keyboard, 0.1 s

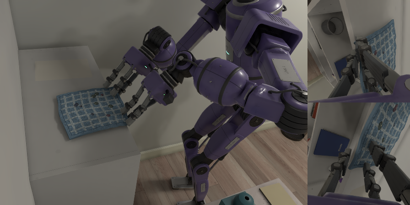R -65 578 807, -57 71 -41, -57 -70 -42, 36. L -3 576 665, -64 71 -28, -65 -70 -29, 3. Camera 1646, 8 61 79, 99 -13 0

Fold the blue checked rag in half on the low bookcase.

R> x29 L> z3
